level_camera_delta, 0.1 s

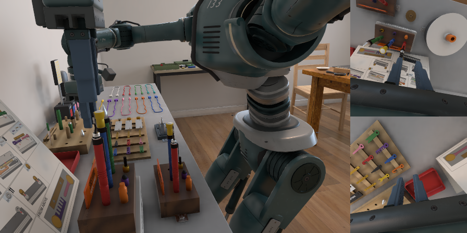R -242 221 679, 0 100 1, -20 1 -98, 20. L -112 63 328, -2 100 1, 16 2 -99, 27. Base. Camera 354, -1 30 95, 100 5 0

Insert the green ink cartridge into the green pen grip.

R454499522500498500500 L500500500 B500500500
